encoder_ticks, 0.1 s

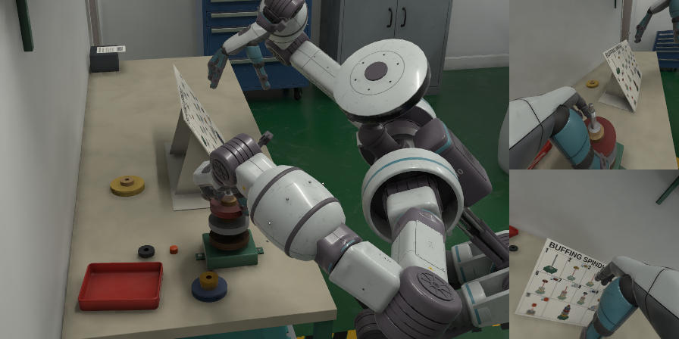R joints 156 43 -56 122 92 -115 75, 590 -119 287, 0 0 -100, 100 0 0, 119, tips 21 -14 152, 30 130 154, 6 130 154. L joints 25 97 46 123 125 -67 17, 576 289 150, -21 -36 -91, -86 51 0, 55, tips 21 -5 153, 21 -107 155, 8 -54 83. Torso joints 128. Camera 388 1635 961, 8 -88 -47, -100 -9 0
3817,2540,1405,3431,3091,739,2904,119,21,-14,152,30,130,154,6,130,154,2331,3146,2572,3444,3472,1282,2242,55,21,-5,153,21,-107,155,8,-54,83,128

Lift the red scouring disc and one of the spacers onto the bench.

3817,2541,1406,3431,3091,739,2904,119,21,-13,152,30,130,154,6,130,154,2339,3157,2578,3434,3485,1275,2244,41,22,-24,153,23,-89,154,8,-54,81,128
